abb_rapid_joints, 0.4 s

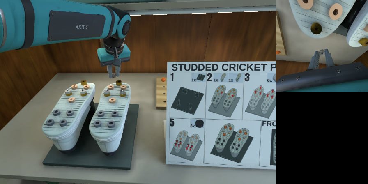R joints 35 -5 108 16 66 -53, 572 -291 143, 31 10 -95, -22 97 3, 20. Base. Camera -83 -265 478, 82 -15 -55, -21 -98 -5
MoveAbsJ [35.2,-4.9,107.9,16.4,65.9,-53.1], vmax, fine, tool0;
g_MoveTo 19.7;
Set_base [0.0,0.0,0.0];

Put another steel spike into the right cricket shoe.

MoveAbsJ [25.1,-8.8,106.6,4.8,76.8,-38.7], vmax, fine, tool0;
g_MoveTo 11.7;
Set_base [0.2,0.0,0.0];
